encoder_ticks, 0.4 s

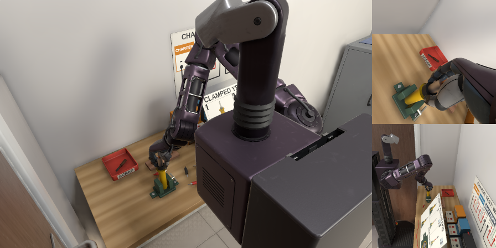R joints 122 -1 -134 134 39 -54 132, 365 62 124, 0 1 -100, 90 43 0, 19, tips 11 22 104, 20 55 105, 5 53 104, -8 35 48, -18 34 43. Torso joints 654. Base. Camera -189 265 697, 71 -40 -58, -52 -85 -6
3431,2041,521,3569,2492,1435,3554,19,11,22,104,20,55,105,5,53,104,-8,35,48,-18,34,43,654,0,0,2048

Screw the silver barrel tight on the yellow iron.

3340,1942,671,3424,2923,1116,3831,4,17,47,95,18,43,101,5,43,100,-8,35,48,-18,35,43,655,0,0,2048
